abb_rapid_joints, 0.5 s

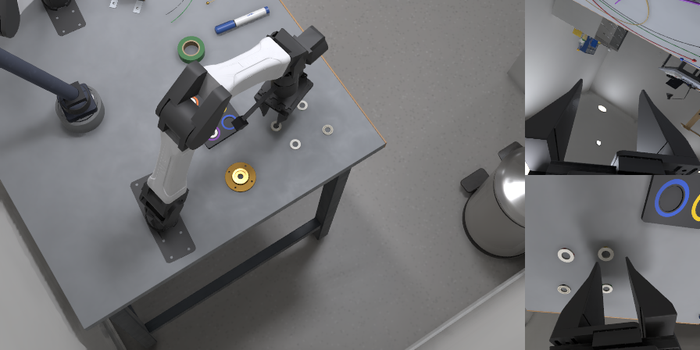R joints 17 19 99 59 90 -10, 365 -216 44, 3 1 -100, -45 89 0, 34. L joints -48 -58 167 10 27 -8, 280 324 109, 93 -29 -22, 22 93 -30, 75. Camera 34 -789 1574, 16 29 -95, 89 -45 1
T_ROB_R: MoveAbsJ [16.6,19.3,99.3,59.5,89.8,-10.0], vmax, fine, tool0;
T_ROB_R: g_MoveTo 34.3;
T_ROB_L: MoveAbsJ [-48.2,-58.2,166.6,10.5,27.4,-8.4], vmax, fine, tool0;
T_ROB_L: g_MoveTo 75.0;

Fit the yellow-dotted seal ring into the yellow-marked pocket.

T_ROB_R: MoveAbsJ [14.8,21.2,99.2,57.6,89.7,-10.3], vmax, fine, tool0;
